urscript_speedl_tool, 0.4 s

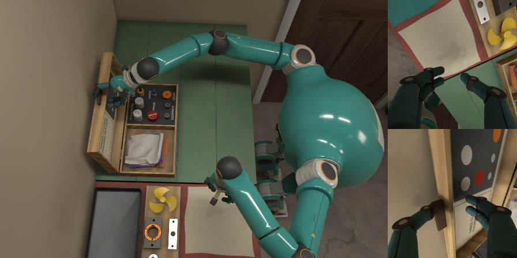R -281 1134 665, -73 68 -10, 68 73 -1, 51, tips 0 -34 146, 12 33 147, -12 33 147. L 136 1193 341, 0 100 -1, -86 0 52, 30, tips 0 24 145, 12 -23 146, -12 -23 147. Base. Camera 2126, 4 90 44, 100 -4 0

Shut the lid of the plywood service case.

speedl(in_tool([-0.012, 0.021, -0.048, -0.12, 0.00, 0.02]), a=5) # right
rq_move(161) # right
set_thumb([0.000, 0.009, -0.002]) # right
set_index([0.000, -0.005, 0.000]) # right
set_middle([0.000, -0.005, 0.000]) # right
speedl(in_tool([0.000, 0.000, 0.000, 0.00, 0.00, 0.00]), a=5) # left
rq_move(194) # left
set_thumb([0.000, 0.000, 0.000]) # left
set_index([0.000, 0.000, 0.000]) # left
set_middle([0.000, 0.000, 0.000]) # left
set_base([0.000, 0.000, 0.000])
